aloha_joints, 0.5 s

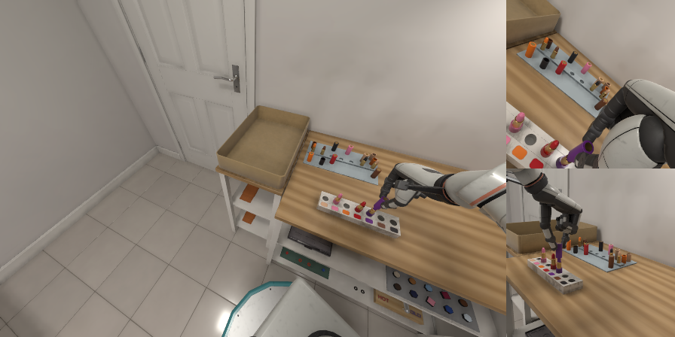R joints -8 -18 127 9 41 -42, 502 125 132, 3 1 -100, 89 45 3, 4, tips 22 49 176, 23 85 179, 9 64 89, -15 61 79, -31 59 72. Torso joints 347. Base. Camera -5 213 611, 46 48 -75, 72 -70 0
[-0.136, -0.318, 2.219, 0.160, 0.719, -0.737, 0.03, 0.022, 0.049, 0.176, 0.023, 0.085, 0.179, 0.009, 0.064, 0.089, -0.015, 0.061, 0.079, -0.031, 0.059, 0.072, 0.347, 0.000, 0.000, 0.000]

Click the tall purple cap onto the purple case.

[-0.135, -0.298, 2.270, 0.227, 0.638, -0.765, 0.00, 0.025, 0.069, 0.170, 0.026, 0.063, 0.171, 0.009, 0.063, 0.089, -0.015, 0.061, 0.079, -0.030, 0.058, 0.073, 0.347, 0.000, 0.000, 0.000]
